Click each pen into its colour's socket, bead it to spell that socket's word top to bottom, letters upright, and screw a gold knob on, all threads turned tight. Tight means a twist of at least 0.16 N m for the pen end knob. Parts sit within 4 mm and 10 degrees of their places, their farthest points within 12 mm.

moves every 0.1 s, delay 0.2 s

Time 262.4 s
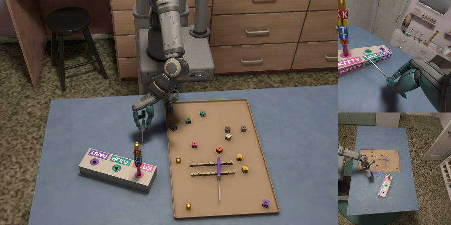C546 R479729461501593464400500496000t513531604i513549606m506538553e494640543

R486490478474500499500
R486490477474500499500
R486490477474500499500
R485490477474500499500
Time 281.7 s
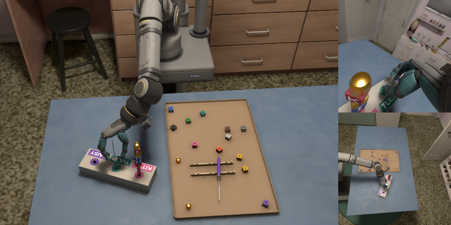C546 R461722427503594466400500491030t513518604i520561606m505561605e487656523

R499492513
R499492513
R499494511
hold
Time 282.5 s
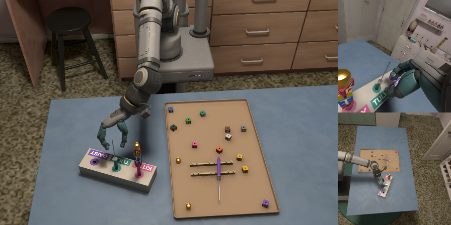C546 R461718433503594466400500491030t513518604i520561606m505561605e487650528

Rt500493501i498508501m499493497
Rt500483501i496518501m499482483
Rt500476499i495524498m500477467
Rt501479498i495519497m500485464
Rt500487498
Ri498504499m501499492
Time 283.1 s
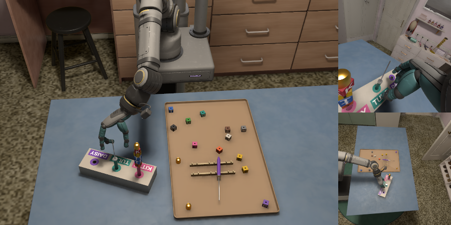C546 R461718433503594466400500491045t512503606i517578607m504542587e487650528

Rm500500497
Rt500499500m500500498
R499496501t500505501i499495501
R499486504499499499500t500511501i499490501
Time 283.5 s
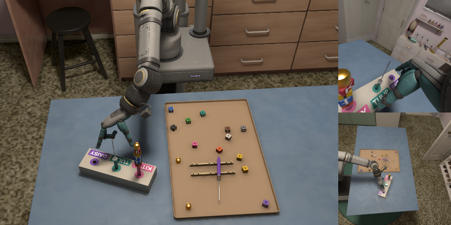C546 R461718433503594466400500491060t512490603i513588604m505536564e487650528

R499471507498497499500t500513501i500488501
R500456511497495498500i500491499
R510450509495492497500t500506499i500491499
R528454502493489495500t500504499i500490500
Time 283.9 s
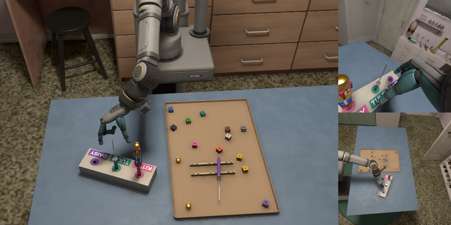C546 R460713435504594465401501490042t512501606i513576606m505537562e487649530

R546467493492486494500t500508499i500487500
R559482484491484493500t500510500i500489500
R566493479490484492500t500510500i500495500
R569499477490483492500t500510500i500496500
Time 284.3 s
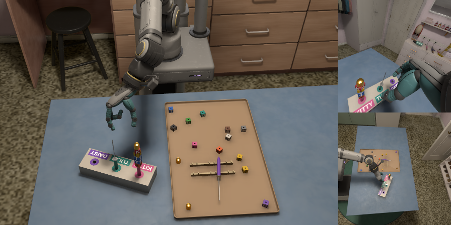C546 R470699435514590459403504478028t513509605i512563605m505536562e488643539

R570501476490484492500t500501499i500495499
R570502476490483493500t500500499i500498500
R570502476490484493500t500501500
R570503476490483492500t500505500i500497500
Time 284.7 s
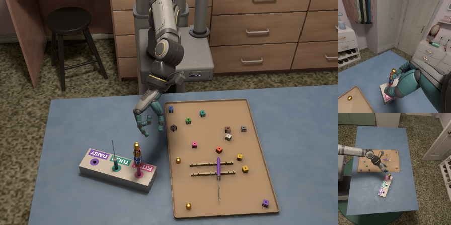C546 R492698428529584454409509460017t513517604i513557605m505536562e490643538

R569503476490484492500t500501500i500501500
R569502476490483492500t500501500i500499500
R570502476490483492500t500502500i500501500
R569502476489483492500t500502500e517517479
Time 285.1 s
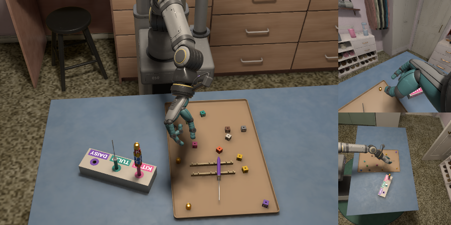C546 R515698420544576452418511443015t513519604i513557605m505536562e493645534

R569503475489484493500i500501500
R569503475489484493500
R569506476490484493500
R567511476490483492500
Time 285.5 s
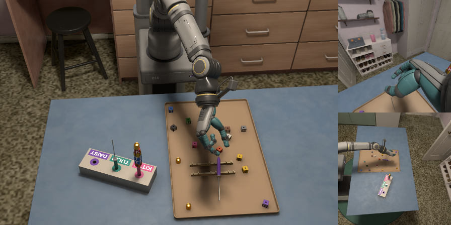C546 R537698413558567453431510428014t513521604i513557605m505536562e498651527

R557525480490484492500
R539545485490485493500
R522563491492488494500
R510574496494489495500e536529493
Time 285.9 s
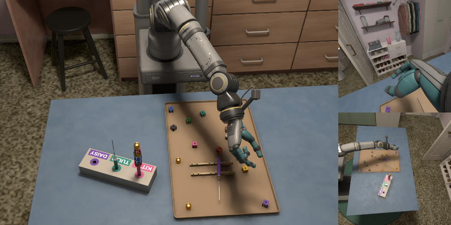C546 R558702406571557458445507416014t513521604i513558605m505536562e504661519

R504575500495490495500e539532495
R500571501495491496500e532536494
R498561501494493497500
R497549500495495498500
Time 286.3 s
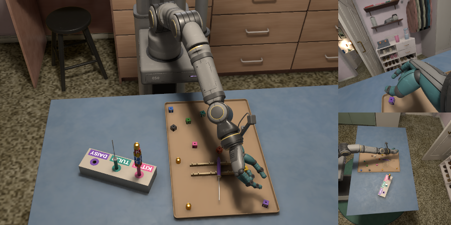C546 R563726405580549465458503410014t513521604i513558605m505536562e516675515

R498535500496496498500
hold
hold
R499503500500500500500
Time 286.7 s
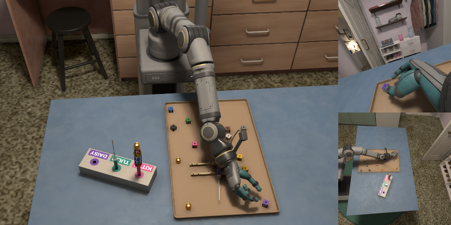C546 R562738405582546466462500407014t513521604i513558605m505536562e519683513

hold
hold
R505502498
R510504495500501500500
R516508493500502500500
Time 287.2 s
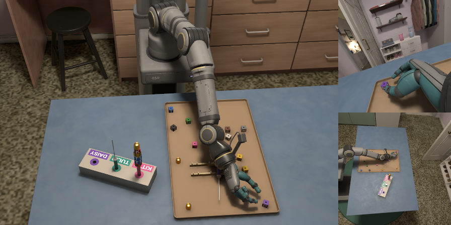C546 R562740404583545466462500407014t513521604i513558605m505536562e519685512

R518511492
R515513494
R509514496
R504511498500501500500
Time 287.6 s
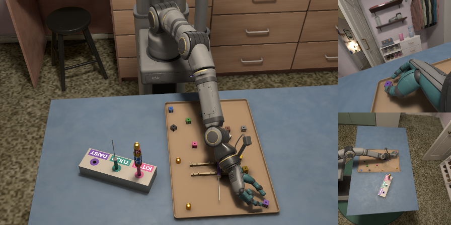C546 R566741403582546465461500408014t513521604i513558605m505536562e520690512

R501507499
hold
hold
hold
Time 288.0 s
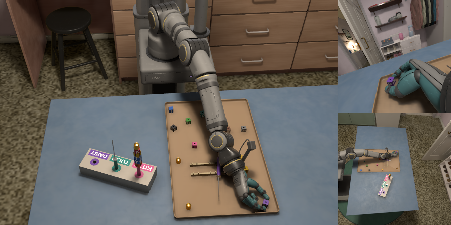C546 R569745402582546465460500408014t513521604i513558605m505536562e520695511

Rt500504500i500495500
hold
Rt500504500i500495500
Rt499504500i500495500
Ri500495500
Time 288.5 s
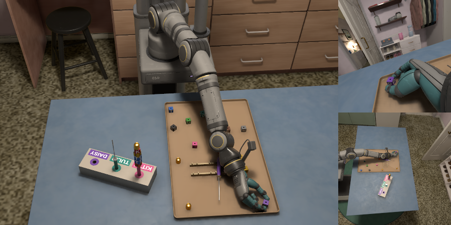C546 R569745402582546465460500408010t513523604i513554606m505536562e520695511

Rt499504500
Rt500503499i501496498
Rt500507498i501492497m500500498
Rt501511496i502488495m500500497
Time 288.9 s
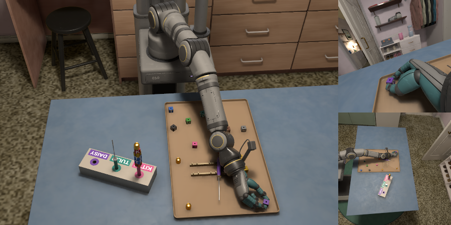C546 R569745402582546465460500408006t513525605i513551606m505536562e520695511

Rt500507498i501493498
Rt500505499i501495499m500500497
Ri501496499
R499495500m500500497
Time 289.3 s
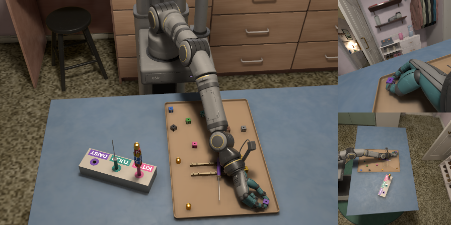C546 R569745402582546465460500408005t513526604i513549605m505537560e520695511

R500486500500502500500
R500471500500505500500
R500455501500507500500m500500498
R496443502501509500500
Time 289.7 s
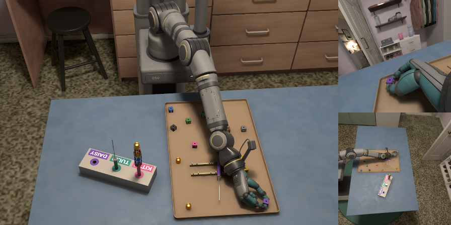C546 R569742401581546464459500409005t513526604i514550605m505537557e521692512

R488436504503510500500
R473441507507510501500
R457451511512509502500
R444462514516506503500
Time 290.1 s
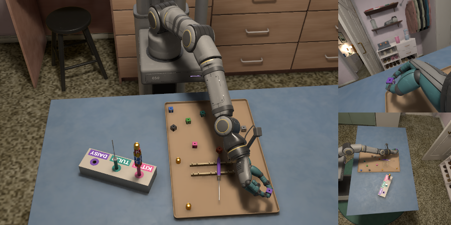C546 R568728402578546458452501412005t513526604i514550605m505537555e523681515

R437468517518504503500t501507498i500494498
R434471518518502503500t502508497i501492497m500501499
R433474519518502503500t501510497i501491497m500501498
R431477519517504503500t501511497i502490497e450480516
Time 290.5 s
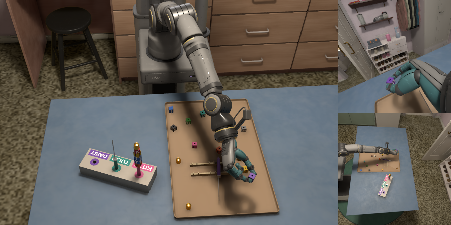C546 R552715405573554458444513418005t513526604i513550605m505537555e506665516

R431480519515508502500t501512496i502489496
R430481520511513503500t501512496i502488495
R431482520507517503500
R433483520503520504500i502488496
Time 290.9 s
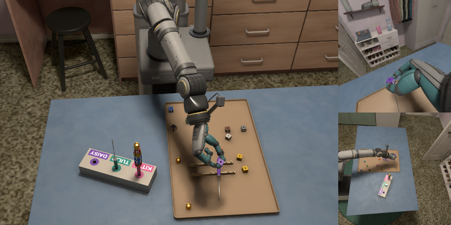C546 R531707411569564466440525424005t514527604i514550605m505538553e488658520

R437484519500523505500
R443486517497524505500
R449488516495524505500
R454489514493524505500
